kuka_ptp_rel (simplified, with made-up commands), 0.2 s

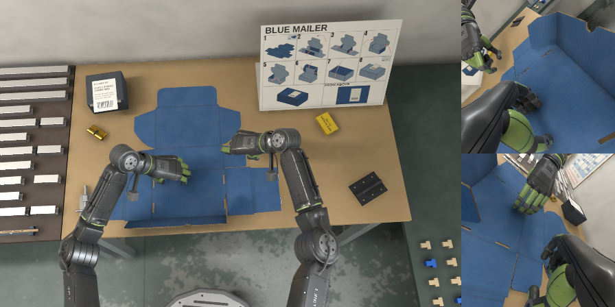R joints 77 16 -63 41 101 -73 -68, 634 -74 47, 9 10 -99, 10 99 11, 29, tips 16 16 107, 16 77 107, 6 43 74, -10 40 66, -21 39 60. L joints 53 25 -34 76 76 -89 -52, 543 130 18, 2 -1 -100, -13 99 -1, 48, tips 15 -15 124, 21 -78 126, 4 -79 125, -12 -79 122, -27 -81 109. Torso joints 298. Base. Camera 176 -85 1290, 35 3 -94, 8 -100 0

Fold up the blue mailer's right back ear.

R: PTP_REL {A1 -0.67, A2 -1.77, A3 0.34, A4 -4.70, A5 -0.61, A6 1.08, A7 -4.21}
R: GRIP(29.0)
L: GRIP(47.7)
L: SET_thumb({thumb_x 1.0, thumb_y 0.2, thumb_z 0.1})
